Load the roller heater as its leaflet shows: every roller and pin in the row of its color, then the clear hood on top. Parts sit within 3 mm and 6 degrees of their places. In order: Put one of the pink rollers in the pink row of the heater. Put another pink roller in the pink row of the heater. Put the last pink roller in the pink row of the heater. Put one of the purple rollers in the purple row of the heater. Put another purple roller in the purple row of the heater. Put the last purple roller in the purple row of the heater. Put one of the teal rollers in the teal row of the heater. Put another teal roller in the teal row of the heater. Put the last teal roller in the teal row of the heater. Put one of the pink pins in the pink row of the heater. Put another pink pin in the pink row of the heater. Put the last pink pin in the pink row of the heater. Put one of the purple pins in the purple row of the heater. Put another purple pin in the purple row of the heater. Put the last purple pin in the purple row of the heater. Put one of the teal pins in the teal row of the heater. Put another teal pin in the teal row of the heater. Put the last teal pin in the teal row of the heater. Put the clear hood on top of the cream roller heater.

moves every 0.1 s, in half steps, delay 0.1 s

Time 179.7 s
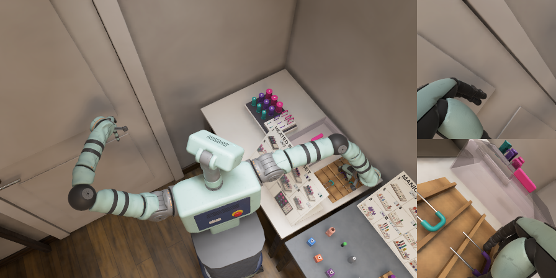C560 R644898416499600502454498589029t512511605i512567606m506537562e611803411 L372800438500600500532500405081t513510603i518411604m503410605e373751342

R499496498
Rt500503500i500497500
Rt500505500i500494500
hold
Rt500505500i500494500
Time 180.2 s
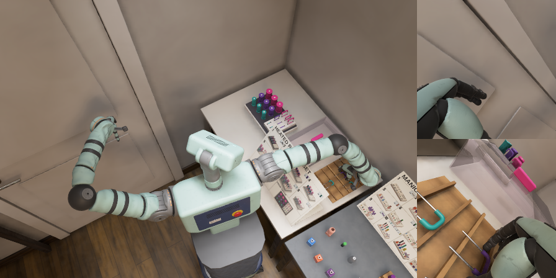C560 R644898416499600502454498589024t512514605i512564606m506537562e611803411 L372800438500600500532500405081t513510603i518411604m503410605e373751342

Rt500505500i500493500
Rt500505500i500493500
Rt501503499i501495499
Rt500504499m500500498
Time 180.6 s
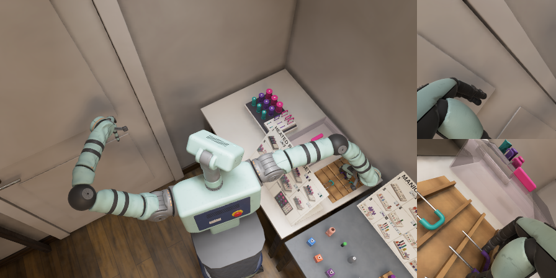C560 R645898416499600502454498589020t512516605i512560606m506537562e611803411 L372800438500600500532500405081t513510603i518411604m503410605e373751342

Rm500500497
Rt500505499
Rm500500497
hold
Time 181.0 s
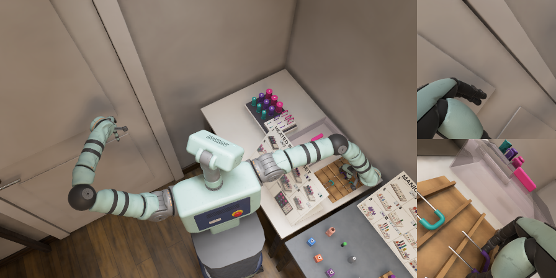C560 R645898416499600502454498589020t513516604i513560606m506537559e611803411 L372800438500600500532500405081t513510603i518411604m503410605e373751342

hold
R499484498
R498470501502498499500
R495468518507500489500
R491472534513500475500
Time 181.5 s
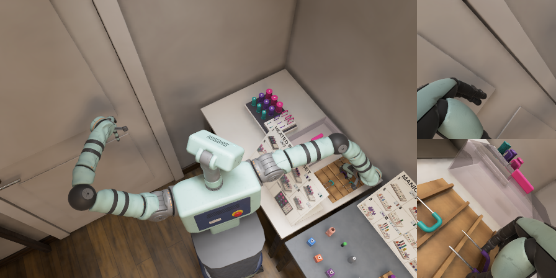C560 R645895417501600503454498589020t513516604i513560606m506537558e610798411 L372800438500600500532500405081t513510603i518411604m503410605e373751342

R490480540515500472500
R488486541515500472500
R489490542515500472500
R490492537515500472500
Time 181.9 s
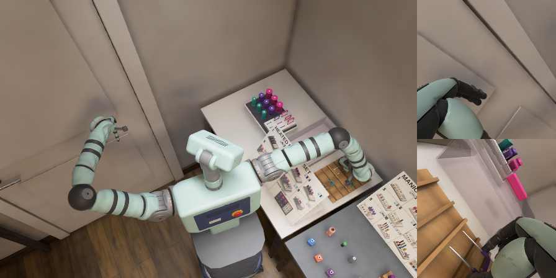C560 R643891426522596514453498588020t513516604i513560606m506537558e608788412 L372800438500600500532500405081t513510603i518411604m503410605e373751342

R490498521515500472500
R492506503513500475500
R491514494512500478500
R490518492512500481500
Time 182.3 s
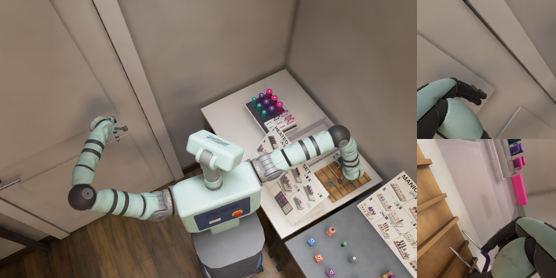C560 R642892430541588524453498588020t513516604i513560606m506537558e608788412 L372800438500600500532500405081t513510603i518411604m503410605e373751342

R487510491506500487500
R484500489
R482486490
R482478490
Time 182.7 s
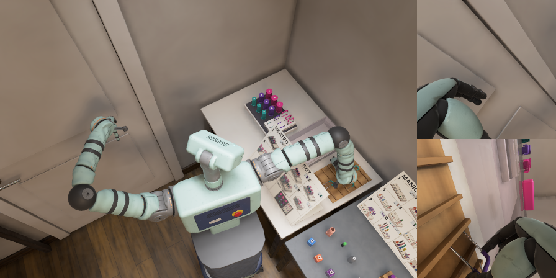C560 R639894429548584527453498588020t513516604i513560606m506537558e609789412 L372800438500600500532500405081t513510603i518411604m503410605e373751342

R481476488
R478478488
R475484487
R477486486
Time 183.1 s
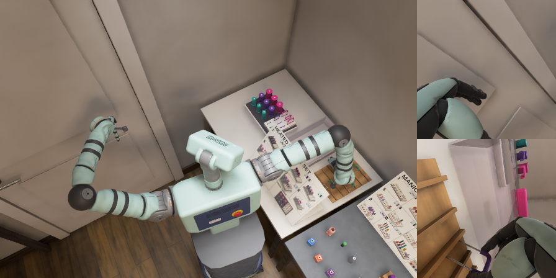C560 R635890427548584527453498588020t512516604i513560606m506537558e608784411 L372800438500600500532500405081t513510603i518411604m503410605e373751342

R485484491
R492478495t501504500
R496464498
R499446498501498502500
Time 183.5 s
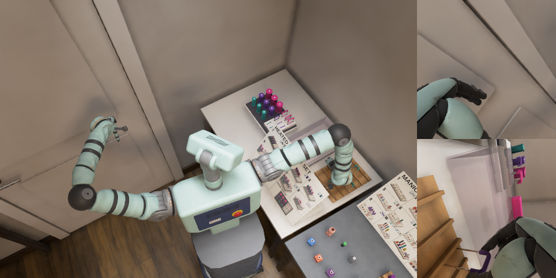C560 R632886425548584527453498588020t513516604i513560606m506537558e606779410 L372800438500600500532500405081t513510603i518411604m503410605e373751342

R501416497509490504500
R502390496520482506500e475436476
R500384496529472508500e480450472
R490392504536464508500
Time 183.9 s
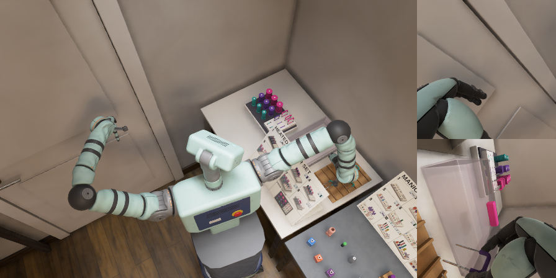C560 R632867426542582539445489583020t513516605i513560606m506537558e601766405 L372800438500600500532500405081t513510603i518411604m503410605e373751342

R465426534538460507500
R437460566538460504500
R425480583538460500500
R419490589534460498500
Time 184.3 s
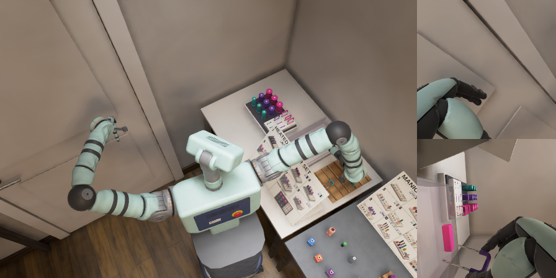C560 R622853436524568569425467558020t513516605i513560606m506537558e601765402 L372800438500600500532500405081t513510603i518411604m503410605e373751342

R416496588530462495500
R416498588527462490500
R416498588522462486500
R416498588516464485500
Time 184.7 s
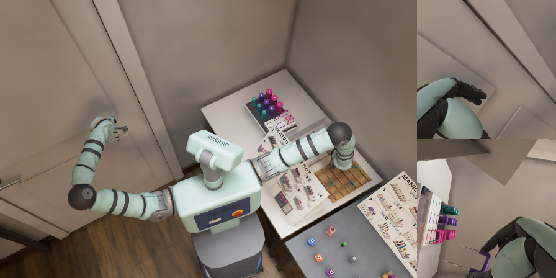C560 R603852456505551586411463527020t513516605i513560606m506537558e603768404 L372800438500600500532500405081t513510603i518411604m503410605e373751342

R417498590510464482500
R417496590505464478500
R417496590499462477500
R417498590495462477500
